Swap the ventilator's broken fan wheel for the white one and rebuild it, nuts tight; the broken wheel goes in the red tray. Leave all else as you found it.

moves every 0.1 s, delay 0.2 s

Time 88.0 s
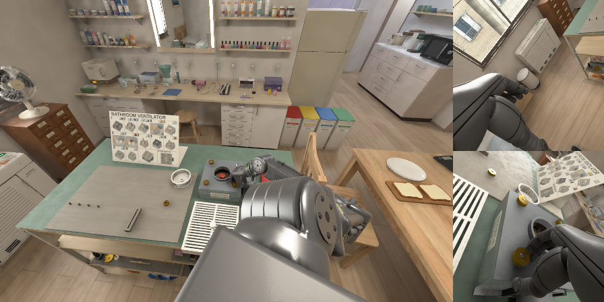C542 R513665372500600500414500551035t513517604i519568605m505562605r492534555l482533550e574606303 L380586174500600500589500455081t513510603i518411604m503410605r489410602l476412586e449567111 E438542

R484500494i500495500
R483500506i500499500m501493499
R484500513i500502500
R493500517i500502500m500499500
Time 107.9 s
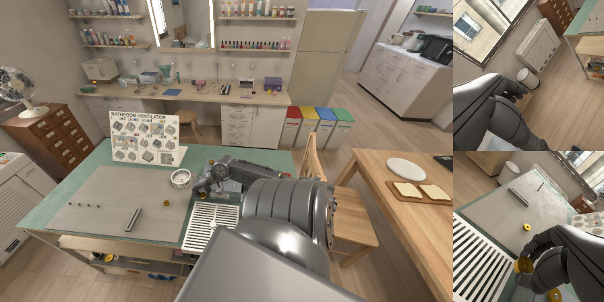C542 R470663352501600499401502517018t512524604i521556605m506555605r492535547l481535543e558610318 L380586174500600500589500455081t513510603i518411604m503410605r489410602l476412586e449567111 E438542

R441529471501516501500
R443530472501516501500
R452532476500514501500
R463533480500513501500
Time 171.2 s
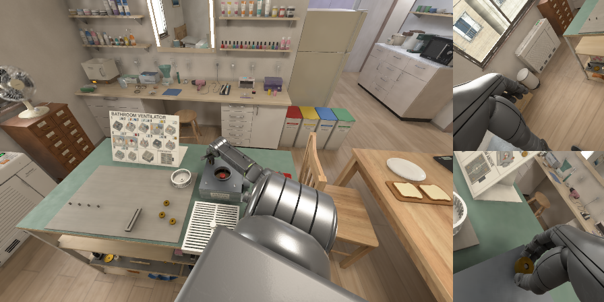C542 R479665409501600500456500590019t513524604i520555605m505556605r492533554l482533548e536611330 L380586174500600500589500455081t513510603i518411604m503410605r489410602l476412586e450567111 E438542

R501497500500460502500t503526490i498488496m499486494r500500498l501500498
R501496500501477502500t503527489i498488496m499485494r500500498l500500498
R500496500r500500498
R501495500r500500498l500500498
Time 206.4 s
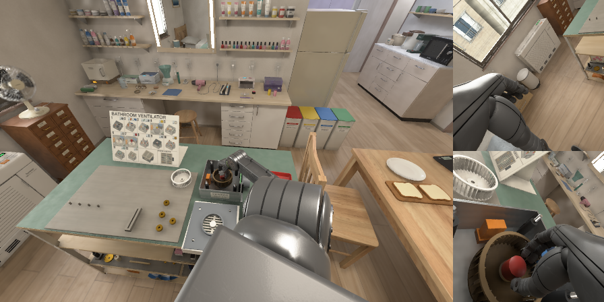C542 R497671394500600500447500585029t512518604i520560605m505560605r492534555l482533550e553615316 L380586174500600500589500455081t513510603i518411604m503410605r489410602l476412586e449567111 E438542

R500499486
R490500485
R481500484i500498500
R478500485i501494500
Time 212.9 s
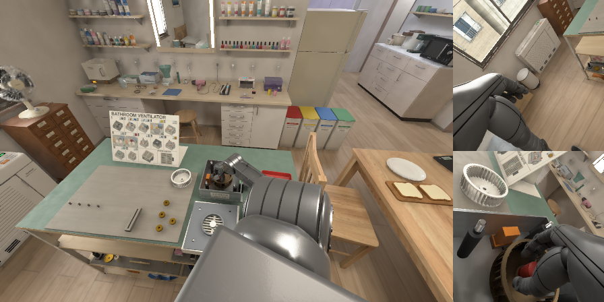C542 R491671389500600500447500585028t513518604i520559605m506560605r492534555l482533550e551618314 L380586174500600500589500455081t513510603i518411604m503410605r489410602l476412586e450567112 E438542

R517499513
R520499512
R519499506t495504500
R516500500t495506500
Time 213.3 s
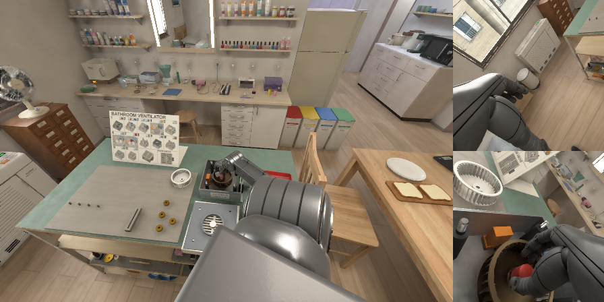C542 R494671393500600500447500585033t517514605i520560605m506560605r492534555l482533550e552616316 L380586174500600500589500455081t513510603i518411604m503410605r489410602l476412586e450567112 E438542

R513500493
R509500488t500501500
R500499486
R490500485t501499500
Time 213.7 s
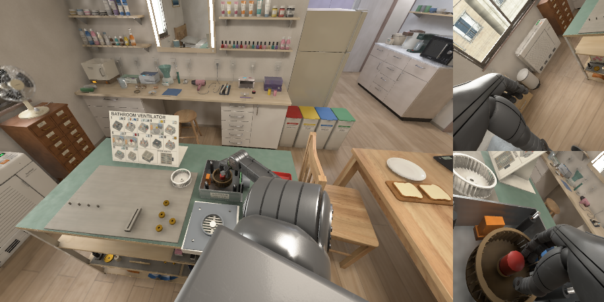C542 R498671393500600500447500585029t512519605i520560605m506560605r492534555l482533550e554615315 L380586174500600500589500455081t513510603i518411604m503410605r489410602l476412586e449567111 E438542

R481500484
R478500485i500494499
R481500492i500493499
R487500500m500495500
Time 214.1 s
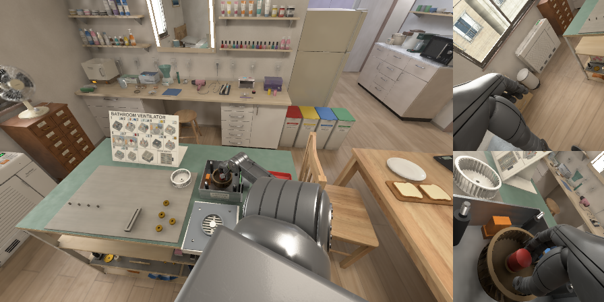C542 R495671389500600500447500585033t512518605i520565606m505563605r492534555l482533550e554617311 L380586174500600500589500455081t513510603i518411604m503410605r489410602l476412586e449567111 E438542

R499499508i499500500m500494499
R510499512i500501501
R512499510m500499500
Rm500501500
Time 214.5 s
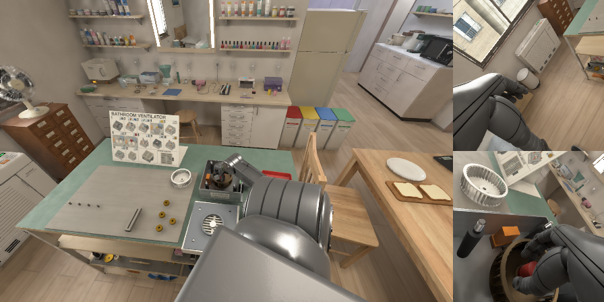C542 R492671389500600500447500585029t512518605i520559605m505560605r492534555l482533550e552618313 L380586174500600500589500455081t513510603i518411604m503410605r489410602l476412586e450567111 E438542

hold
Ri500500499
hold
hold
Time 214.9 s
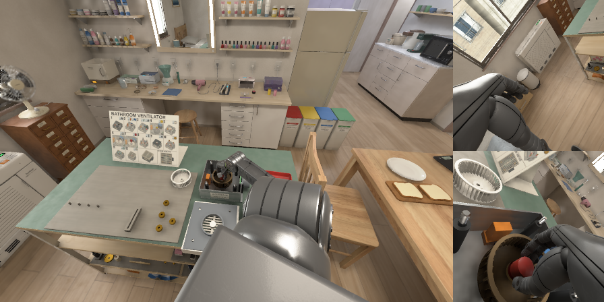C542 R494671391500600500447500585029t512518605i520560606m505560605r492534555l482533550e553617314 L380586174500600500589500455081t513510603i518411604m503410605r489410602l476412586e449567111 E438542

hold
R496500502
R493500504501500500500
R500500509
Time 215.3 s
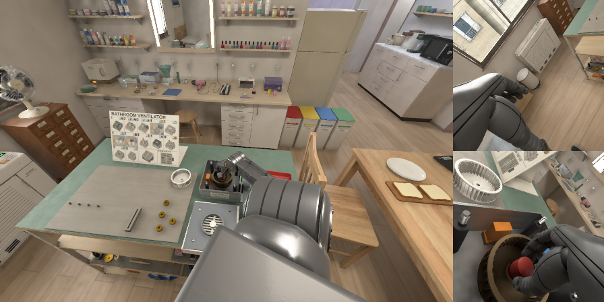C542 R494671391500600500447500585029t512518605i520560605m505560605r492534555l482533550e553617314 L380586174500600500589500455081t513510603i518411604m503410605r489410602l476412586e449567111 E438542

R511499512
R517499508t501504499
R517499501
R514500494t499505499
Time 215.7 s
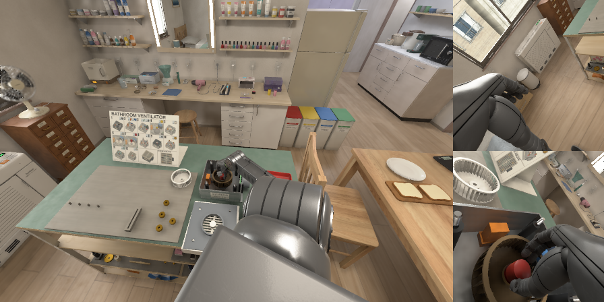C542 R496671394500600501447500585033t513515605i520560605m505560605r492534555l482533550e553616316 L380586174500600500589500455081t513510603i518411604m503410605r489410602l476412586e450567112 E438542

R510500489t499501500
R500500486
R489500485
R481500484i500499500
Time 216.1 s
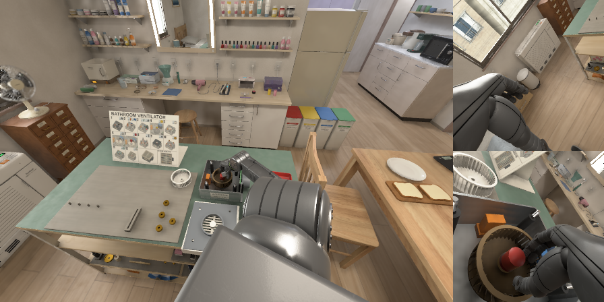C542 R499671392500600501447499585029t512519604i520560605m505560605r492534555l482533550e555615314 L380586174500600500589500455081t513510603i518411604m503410605r489410602l476412586e449567111 E438542

R478500485i500495500
R481500492i500493500
R486500500i500496500m501496499
R491499508i500499500m500494499
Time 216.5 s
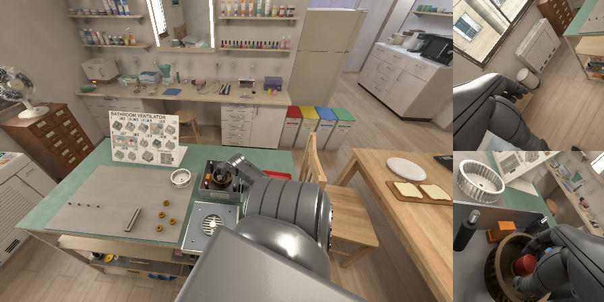C542 R493671388500600501447499585031t512519604i520560605m505565606r492534555l482533550e553618311 L380586174500600500589500455081t513510603i518411604m503410605r489410602l476412586e449567111 E438542

R496499513i500501500m500497500
R503499514m500499500
R511500513i500501500m500501500
R517499512
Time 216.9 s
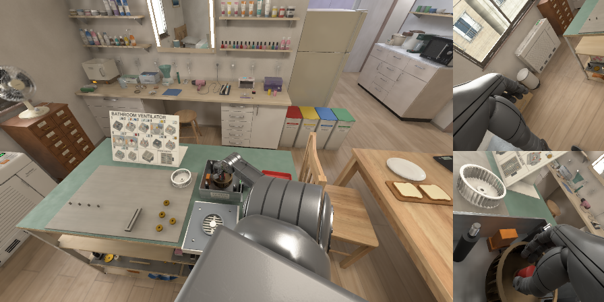C542 R491671391500600501447500585028t512519604i520559605m505559605r492534555l482533550e551618314 L380586174500600500589500455081t513510603i518411604m503410605r489410602l476412586e449567111 E438542

R520499511
R519500507
R516500501t495506499
R513500494
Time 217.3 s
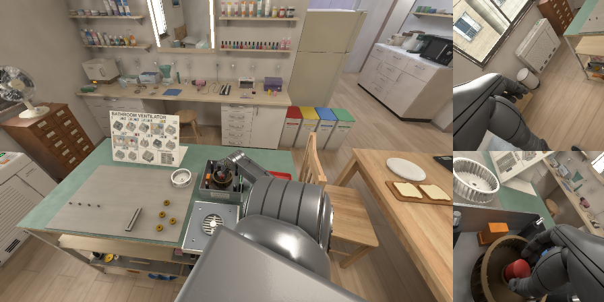C542 R495671394500600501447500585033t515514605i520560605m505560605r492534555l482533550e552616316 L380586174500600500589500455081t513510603i518411604m503410605r489410602l476412586e450567112 E438542

R509500488t500501500
R500499485
R490500484
R481500485t501499500
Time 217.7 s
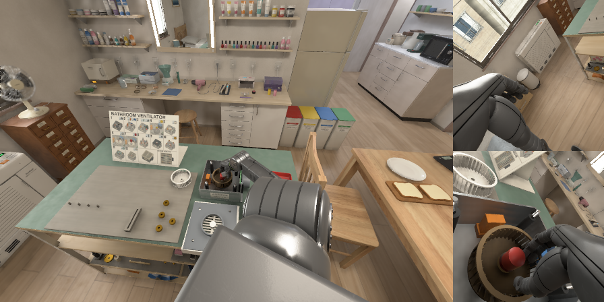C542 R499671392500600501447499585028t512519604i520560605m505560605r492534555l482533550e555615314 L380586174500600500589500455081t513510603i518411604m503410605r489410602l476412586e449567111 E438542

R477500485
R481500492i500493499
R486499501i500497499m500495499
R492499509i500499500
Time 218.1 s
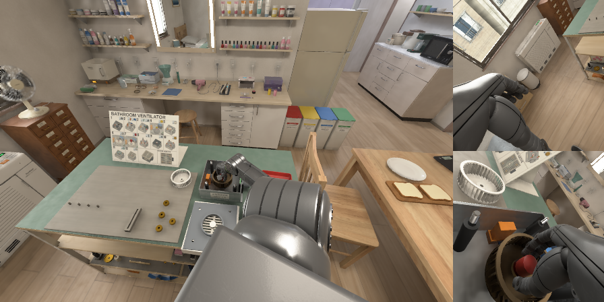C542 R493671388500600501447499585032t513518604i520561605m505565606r492534555l482533550e554618311 L380586174500600500589500455081t513510603i518411604m503410605r489410602l476412586e449567111 E438542

R496499513i500501500
R504500514
R511500513m500501500
R517499512
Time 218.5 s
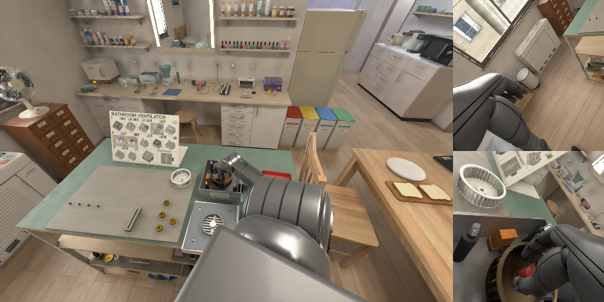C542 R491671391500600501447500585029t513518604i520560605m505560605r492534555l482533550e550618314 L380586174500600500589500455081t513510603i518411604m503410605r489410602l476412586e449567111 E438542

R520499511t498502500
R518499506t497505500
R515500500t498506500
R512500493t500503500
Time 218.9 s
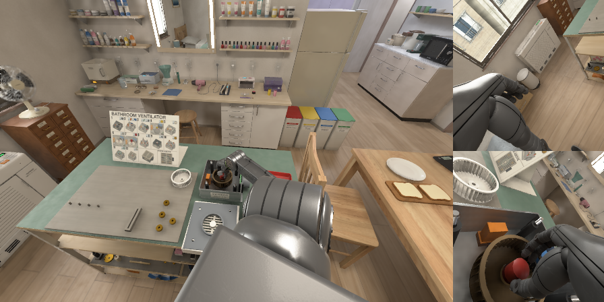C542 R495671394500600501447499585032t513515605i520560605m505561605r492534555l482533550e552616316 L380586174500600500589500455081t513510603i518411604m503410605r489410602l476412586e449567112 E438542

R509500488t501500500m500500501
R500499485
R490500485
R482500485i500499500
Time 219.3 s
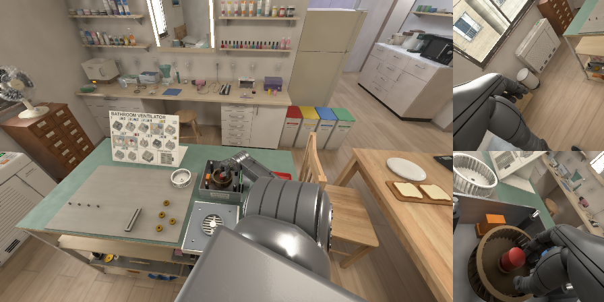C542 R499671392500600501447499585029t512519605i520560605m505561605r492534555l482533550e555615314 L380586174500600500589500455081t513510603i518411604m503410605r489410602l476412586e449567111 E438542

R478501486i500495500
R481501492i500494500m500498499
R488500501
R500499509i500499500m500495499
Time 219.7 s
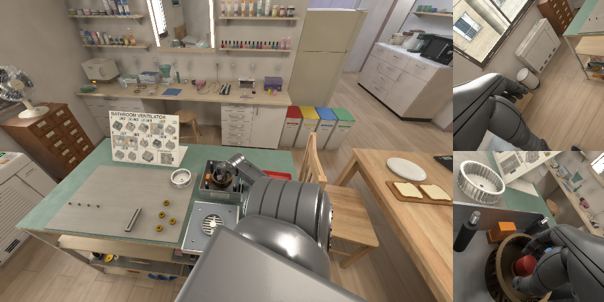C542 R493671388500600501447499585031t513518605i520560605m505564606r492534555l482533550e553618311 L380586174500600500589500455081t513510603i518411604m503410605r489410602l476412586e450567111 E438542

R511499512i500501500m500498500
R512499510m501500500
Rm500501500
hold
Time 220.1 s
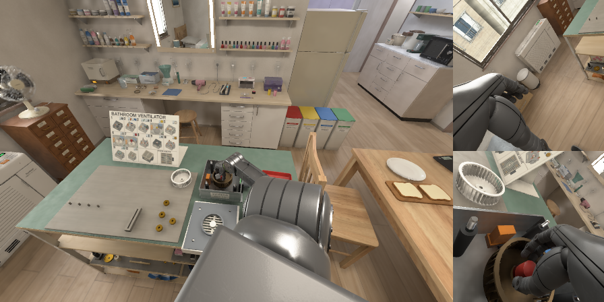C542 R494671391500600501447499585029t513518605i520560605m505559605r492534555l482533550e553617313 L380586174500600500589500455081t513510603i518411604m503410605r489410602l476412586e449567111 E438542

hold
hold
R501500500
R500500500
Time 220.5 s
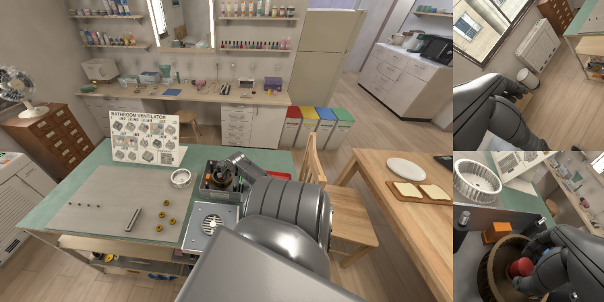C542 R494671391500600501447499585029t513518605i520560605m505560605r492534555l482533550e553617314 L380586174500600500589500455081t513510603i518411604m503410605r489410602l476412586e449567111 E438542

R496500502
R493499504
R501499509
R512499512
R518500508
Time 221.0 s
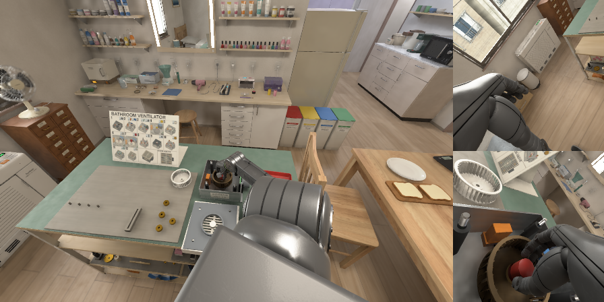C542 R493671392500600501447500585030t513517605i520560605m505560605r492534555l482533550e552617314 L380586174500600500589500455081t513510603i518411604m503410605r489410602l476412586e449567111 E438542

R517500501t499506499
R514501493499500500500
R510500488t500501500
R500499486
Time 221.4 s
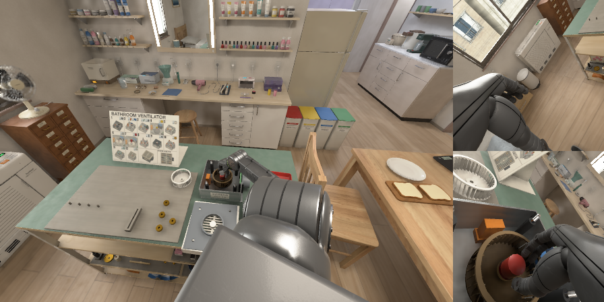C542 R498671394500600501447500585029t513518604i520560605m505560605r492534555l482533550e554615315 L380586174500600500589500455081t513510603i518411604m503410605r489410602l476412586e449567111 E438542

R490500485
R481500485
R478500486i500494499
R481500492500500500500
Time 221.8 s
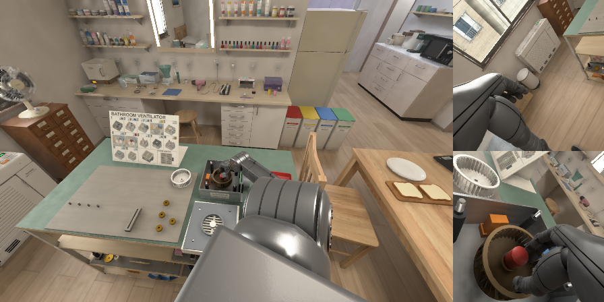C542 R497671390500600500447500585032t513519605i520566606m505560605r492534555l482533550e555617312 L380586174500600500589500455081t513510603i518411604m503410605r489410602l476412586e449567111 E438542

R488500501
R500499509i500500501m500495499
R511499513i500501500m500498500
R512500510
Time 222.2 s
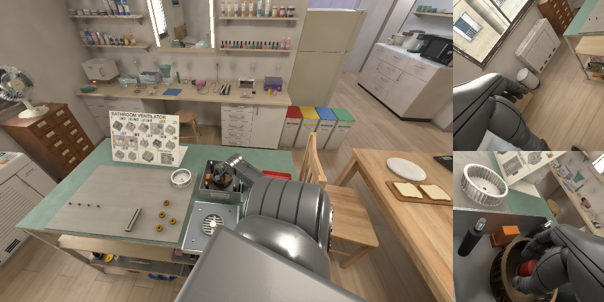C542 R492671388500600500447500585029t513519605i520559605m505562605r492534555l482533550e553618312 L380586174500600500589500455081t513510603i518411604m503410605r489410602l476412586e450567111 E438542

Rm500501500
hold
R502499500
hold
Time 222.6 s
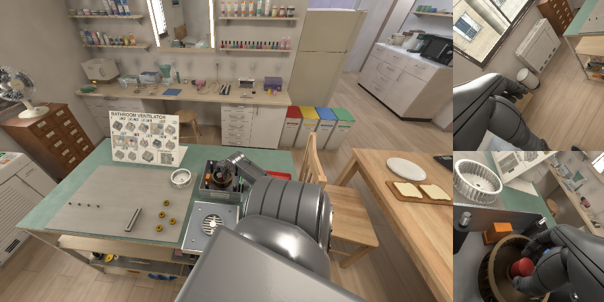C542 R494671391500600500447500585029t513519605i520560605m505560605r492534555l482533550e553617314 L380586174500600500589500455081t513510603i518411604m503410605r489410602l476412586e449567111 E438542

hold
Rt500505500i500496500m500495500
R501501500500499500500
Rt500505500i500496500m500495500
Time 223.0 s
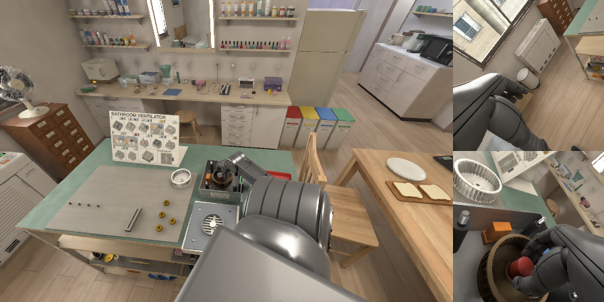C542 R495671391500600500447500585029t513519605i520560605m505561605r492534555l482533550e553617314 L380586174500600500589500455081t513510603i518411604m503410605r489410602l476412586e449567111 E438542

R500500499500498500500t500499500i500496500m500495500
R500500500500498500500t500502499i500501500m500499500
R500500500500497500500t501513497i499496499m500495498r500500499l500500499
R501500500500492501500t502525492i498491497m500491496r500500498l501500498
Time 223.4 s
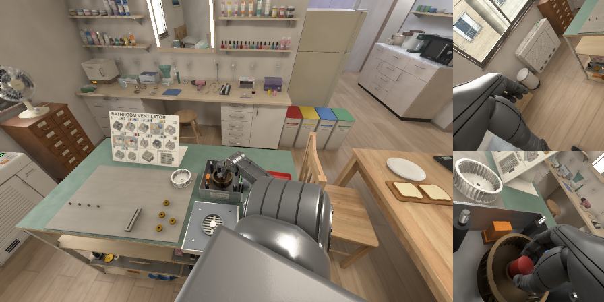C542 R495671391500600500446500584023t513520605i520556605m505555606r492534555l482533550e553616314 L380586174500600500589500455081t513510603i518411604m503410605r489410602l476412586e449567111 E438542

R501500499500485501500t503531488i498486496m500487494
R500500499500470500500t503526490i499488496m500489495r500500498l501500498
R500500500500457500500t503524491r500500498l500500498
R501500500499447500500m499488495r500500498l500500498
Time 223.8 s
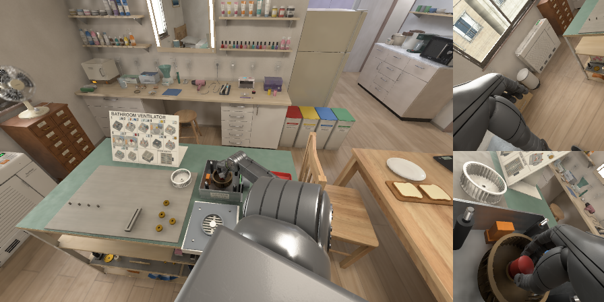C542 R494671391500600500437500577019t512524604i520556605m506555605r492534553l483533548e556613318 L380586174500600500589500455081t513510603i518411604m503410605r489410602l476412586e449567111 E438542

R501500500500446500500t505527489i498487496m499486494r500500498l500500498
R500498500500460501500t505528488i498486496r500500498l500500498
R500497500500477502500r500500498
R500496499r500500498l500501498
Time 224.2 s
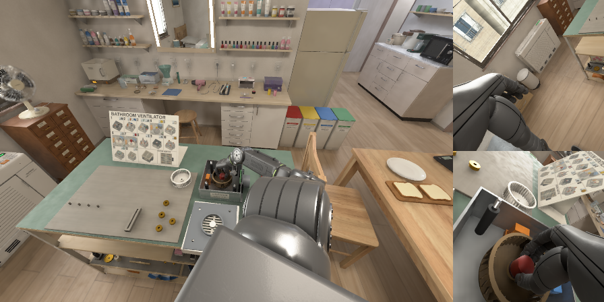C542 R495671391501600499408501538019t512524604i520556605m505555605r492534551l482533546e555605326 L380586174500600500589500455081t513510603i518411604m503410605r489410602l476412586e449567111 E438542

R500496499
R500496499500499500500
Ri497485495r499501499l500501499
hold
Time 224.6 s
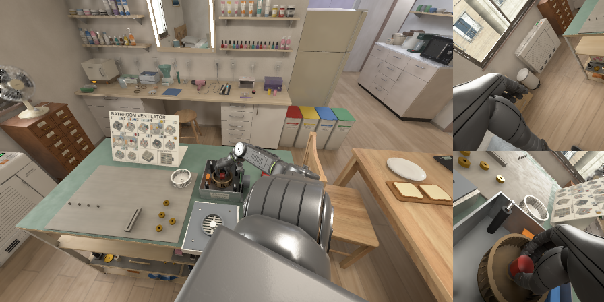C542 R495671391500600500402500519018t513524604i521556605m505555605r492534549l482534544e553604329 L380586174500600500589500455081t513510603i518411604m503410605r489410602l476412586e449567111 E438542

hold
R501493499
R501486499r500501499
R501480499
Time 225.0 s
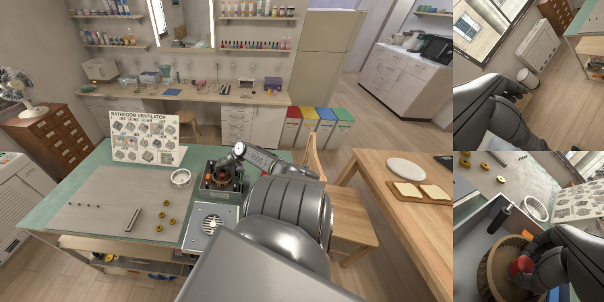C542 R495670391500600500402500519018t513524604i520556605m505555605r491534548l482535543e553604329 L380586174500600500589500455081t513510603i518411604m503410605r489410602l476412586e449567111 E438542

R500477499
R495472496500501500500
R488470490500503500500
R474475481500505500500
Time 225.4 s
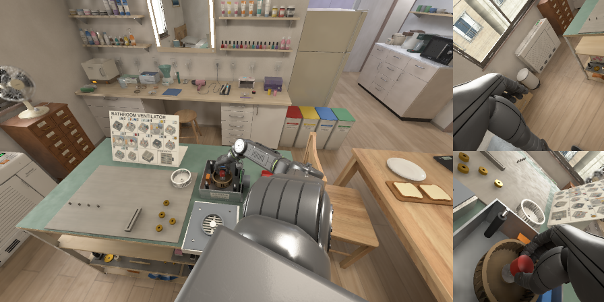C542 R495665391500600500402500519018t513524604i520556605m505555605r492535547l482535543e556602329 L380586174500600500589500455081t513510603i518411604m503410605r489410602l476412586e449567111 E438542

R462483472500507500500
R452492465500509501500
R447496461500510501500e490513496
R445498460500510501500e483519494
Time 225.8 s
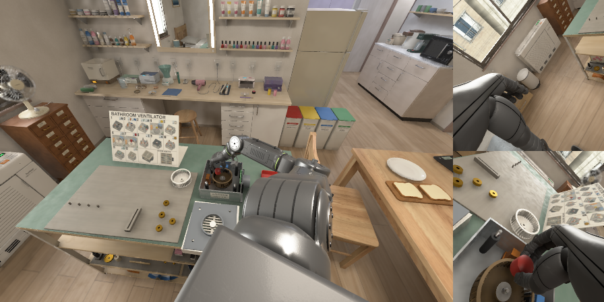C542 R486657385501600500403501525018t513524604i520556605m505555605r492535547l482535543e559599329 L380586174500600500589500455081t513510603i518411604m503410605r489410602l476412586e449567111 E438542

R445499459500510501500e477525493
R446503460500510501500
R447509461500511501500
R451521464500511501500
